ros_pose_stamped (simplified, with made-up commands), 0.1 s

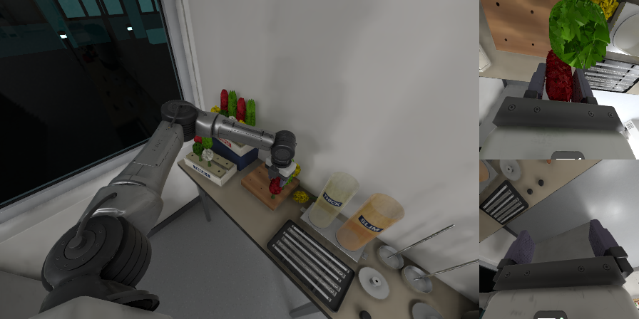R 550 -204 401, 0 0 -100, 0 -100 0, 94. L 501 397 174, 8 3 -100, 34 -94 0, 43. Base. Head 66 45. Camera 193 74 697, 29 64 -71, 91 -41 0
right_pose: {position: {x: 0.5497, y: -0.2040, z: 0.4010}, orientation: {x: -1.000, y: 0.001, z: 0.000, w: 0.000}}
right_gripper: {position: 0.0940}
left_pose: {position: {x: 0.5013, y: 0.3967, z: 0.1742}, orientation: {x: -0.984, y: -0.171, z: -0.044, w: 0.005}}
left_gripper: {position: 0.0427}
base: {forward: 0.0000, left: 0.0000, turn_left: 0.000}
head: {pan: 1.147, tilt: 0.786}

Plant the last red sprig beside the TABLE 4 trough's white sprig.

right_pose: {position: {x: 0.5496, y: -0.2040, z: 0.4009}, orientation: {x: -1.000, y: 0.001, z: 0.000, w: 0.000}}
left_pose: {position: {x: 0.5013, y: 0.3967, z: 0.1662}, orientation: {x: -0.984, y: -0.171, z: -0.044, w: 0.005}}
left_gripper: {position: 0.0347}
base: {forward: 0.0000, left: 0.0001, turn_left: 0.000}
